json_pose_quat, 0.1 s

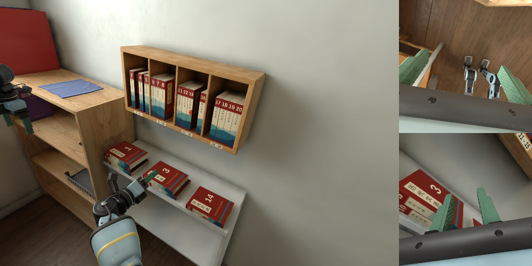R 600 -314 134, 99 -15 -1, -8 -55 83, 36. L 505 249 222, 0 0 -100, 0 -100 0, 110. Base. Camera 128 -628 685, 82 25 -52, 36 -93 12
{"right": {"position": [0.600, -0.314, 0.134], "rotation": [0.378, 0.649, 0.286, 0.594], "gripper": 0.036}, "left": {"position": [0.505, 0.249, 0.222], "rotation": [0.000, -1.000, 0.000, 0.000], "gripper": 0.110}, "base": [0.000, 0.000, 0.000]}

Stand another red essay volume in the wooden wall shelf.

{"right": {"position": [0.593, -0.265, 0.085], "rotation": [0.461, 0.602, 0.377, 0.531]}}
